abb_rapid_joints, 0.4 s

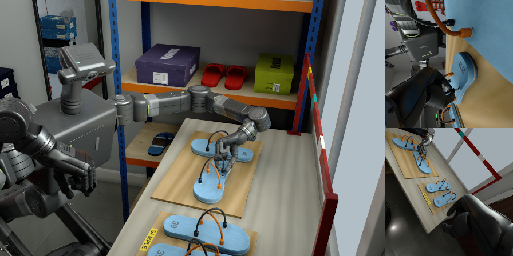R joints 123 66 -59 104 114 -97 1, 427 -278 255, 0 0 -100, 67 74 0, 10, tips 15 29 124, 15 65 125, 6 44 74, -10 41 66, -22 39 59. L joints 102 63 -85 78 149 -96 -156, 503 270 57, 30 -73 -61, 93 38 1, 2, tips 15 -35 123, 16 -60 124, 7 -44 66, -10 -42 59, -21 -41 54. Torso joints 136. Base. Camera 993 -712 766, -48 75 -45, 84 55 3
T_ROB_R: MoveAbsJ [122.9,66.4,-59.2,103.9,113.6,-96.6,1.5], vmax, fine, tool0;
T_ROB_R: g_MoveTo 10.5;
T_ROB_R: Set_thumb [15.5,29.0,124.3];
T_ROB_R: Set_index [15.3,65.0,125.2];
T_ROB_R: Set_middle [6.4,43.9,74.3];
T_ROB_R: Set_ring [-10.1,40.6,65.7];
T_ROB_R: Set_little [-21.6,39.4,59.4];
T_ROB_L: MoveAbsJ [101.8,62.7,-85.1,78.3,149.2,-96.4,-155.8], vmax, fine, tool0;
T_ROB_L: g_MoveTo 1.8;
T_ROB_L: Set_thumb [15.2,-35.1,123.5];
T_ROB_L: Set_index [15.7,-59.9,124.5];
T_ROB_L: Set_middle [6.6,-44.0,66.4];
T_ROB_L: Set_ring [-10.3,-41.9,59.3];
T_ROB_L: Set_little [-21.3,-40.7,53.8];
Set_torso [135.8];
Set_base [0.0,0.0,0.0];

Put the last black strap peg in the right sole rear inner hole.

T_ROB_R: MoveAbsJ [122.8,66.4,-59.2,103.9,113.6,-96.5,1.5], vmax, fine, tool0;
T_ROB_R: g_MoveTo 10.7;
T_ROB_R: Set_thumb [15.5,29.1,124.3];
T_ROB_R: Set_index [15.1,65.4,125.4];
T_ROB_R: Set_middle [6.3,43.9,73.7];
T_ROB_R: Set_ring [-10.2,40.4,65.4];
T_ROB_R: Set_little [-21.3,39.5,59.0];
T_ROB_L: MoveAbsJ [99.5,62.5,-82.6,78.3,148.1,-96.5,-155.6], vmax, fine, tool0;
T_ROB_L: g_MoveTo 0.0;
T_ROB_L: Set_thumb [15.3,-38.0,122.7];
T_ROB_L: Set_index [15.9,-57.1,123.6];
T_ROB_L: Set_middle [6.5,-44.0,66.2];
T_ROB_L: Set_ring [-10.5,-42.2,59.3];
T_ROB_L: Set_little [-20.9,-39.9,54.0];
